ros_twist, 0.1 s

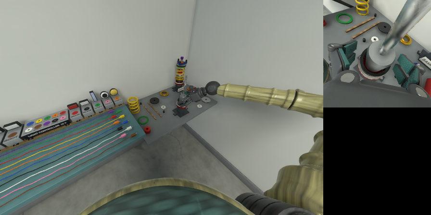R 734 -289 841, 44 62 -65, 82 -58 1, 102. Base. Camera 132 -17 1344, 73 -14 -67, -19 -98 0

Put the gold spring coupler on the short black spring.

twist: {linear: {x: 0.000, y: 0.000, z: 0.000}, angular: {x: 0.00, y: 0.00, z: 0.00}}
gripper: {position: 0.102}
cmd_vel: {linear: {x: 0.000, y: 0.000}, angular: {z: 0.00}}
